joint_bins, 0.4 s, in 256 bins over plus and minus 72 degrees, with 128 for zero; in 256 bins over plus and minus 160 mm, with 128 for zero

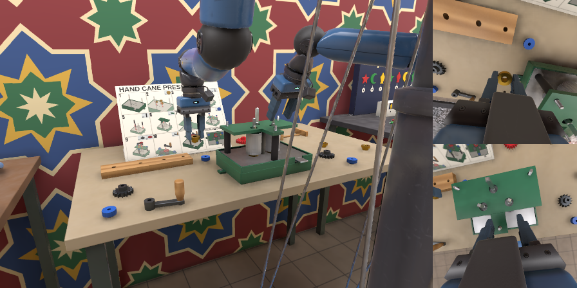R joints -42 -20 119 -18 -77 42, 356 -62 189, 47 1 -88, 1 -100 -1, 51. L joints -7 8 83 0 -91 7, 485 167 122, 1 0 -100, 0 -100 0, 31. Torso joints 845. Base. Camera -300 420 337, 88 -37 -29, -39 -92 -2

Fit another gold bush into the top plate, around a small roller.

167 129 129 146 129 89 131 112 124 151 128 108 144 58 128 128 128 128
